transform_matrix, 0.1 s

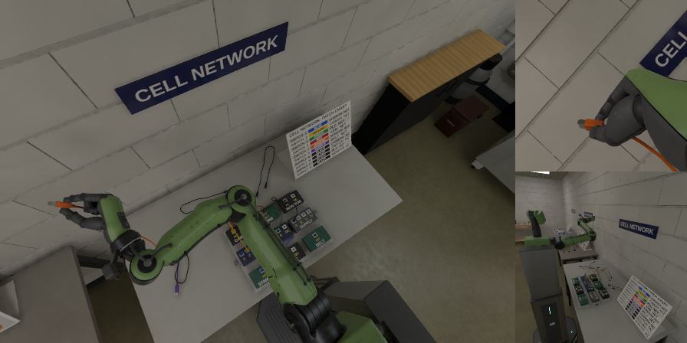R 422 -657 1582, 75 -66 6, -65 -72 25, 1, tips 16 35 125, 16 56 126, 7 45 63, -11 43 56. Base. Camera 161 -301 2116, -24 -35 -91, -84 53 2
matrix: 0.123 -0.650 0.750 0.422 0.224 -0.718 -0.659 -0.657 0.967 0.249 0.057 1.582; gripper: 0.001; thumb: 0.016 0.035 0.125; index: 0.016 0.056 0.126; middle: 0.007 0.045 0.063; ring: -0.011 0.043 0.056
base: 0.000 0.000 0.000

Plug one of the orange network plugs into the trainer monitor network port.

matrix: 0.123 -0.650 0.750 0.422 0.224 -0.718 -0.659 -0.656 0.967 0.249 0.057 1.582; gripper: 0.000; thumb: 0.017 0.048 0.121; index: 0.018 0.043 0.121; middle: 0.006 0.045 0.063
